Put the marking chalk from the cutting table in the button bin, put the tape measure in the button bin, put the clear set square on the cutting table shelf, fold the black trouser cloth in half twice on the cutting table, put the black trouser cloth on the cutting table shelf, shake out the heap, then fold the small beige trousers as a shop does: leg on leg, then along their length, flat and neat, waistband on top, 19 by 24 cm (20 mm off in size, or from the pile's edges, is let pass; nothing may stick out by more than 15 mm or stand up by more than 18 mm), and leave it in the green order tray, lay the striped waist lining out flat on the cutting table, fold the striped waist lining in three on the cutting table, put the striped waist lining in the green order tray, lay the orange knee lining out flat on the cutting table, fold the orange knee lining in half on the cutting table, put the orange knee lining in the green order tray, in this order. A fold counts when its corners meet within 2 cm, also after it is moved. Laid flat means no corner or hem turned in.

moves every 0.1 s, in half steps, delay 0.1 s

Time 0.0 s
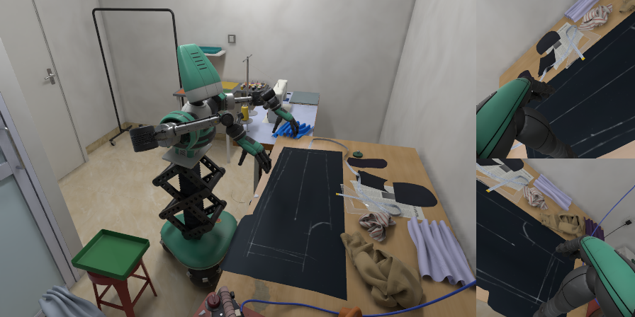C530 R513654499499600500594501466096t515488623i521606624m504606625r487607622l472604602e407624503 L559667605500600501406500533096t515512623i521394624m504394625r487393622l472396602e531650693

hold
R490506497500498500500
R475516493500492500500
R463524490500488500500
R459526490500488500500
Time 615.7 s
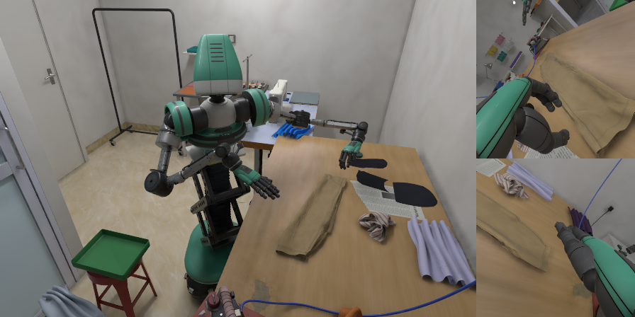C530 R513681488513599493587486452030t556604574i527644597m504654602r482645598l460623585e413679505 L637702576493595469571527565037t515480624i523427625m506427625r490460566l479461560e586662635

L495530547504476516500e476522525
L495526547503478514500
L495522545503480512500
L496518541503480510500
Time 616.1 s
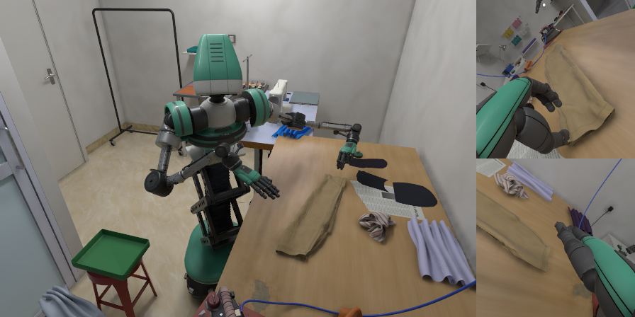C530 R513681488513599493587486452030t556604574i527644597m504654602r482645598l460623585e413679505 L636708585488594469557532576037t515480624i523427625m506427625r490460566l479461560e581667641

L498516538503484508500
L497512532503486508500
L499508526503490506500
L500506520502492504500
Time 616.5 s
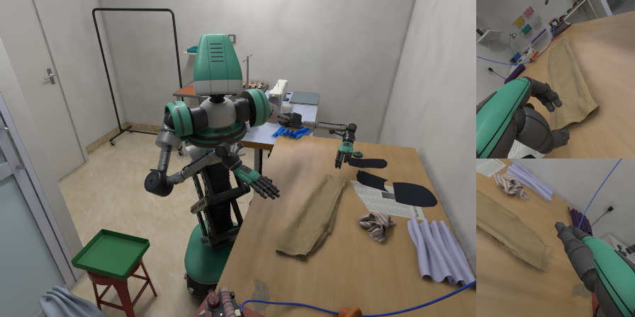C530 R513680488513599493587486452030t556604574i527644597m504654602r482645598l460623585e413679505 L636712593486594469544534583037t515480624i523427625m506427625r490460566l479461560e577670645

L499504512
L499502506500498502500
hold
hold
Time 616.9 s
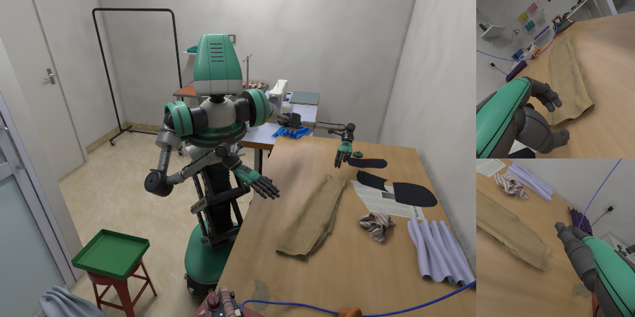C530 R513680488513599493587486452030t556604574i527644597m504654602r482645598l460623585e413679505 L636713596485594469540535585037t515480624i523427625m506427625r490460566l479461560e576670646

hold
L498504496
L493512491
L488522485498500500500
L488528481
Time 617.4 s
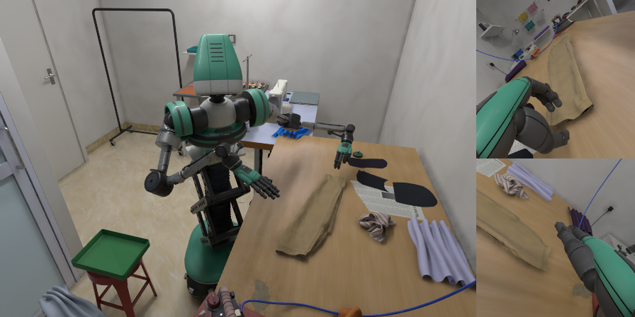C530 R513680488513599493587486452030t556604574i527644597m504654602r482645598l460623585e413679505 L635714594485594469541535585037t515480624i523427625m506427625r490460566l479461560e576671646

L488530479498500500500
L486528479498500500500
L488522483498498500500
L491516487498498500500
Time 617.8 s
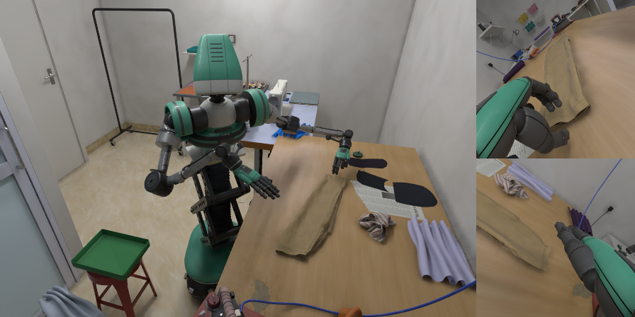C530 R513680488513599493587486452030t556604574i527644597m504654602r482645598l460623585e413679505 L632721590484593467540536584037t515480624i523427625m506427625r490460566l479461560e574674645

L495510494498500500500
hold
L500498500
hold
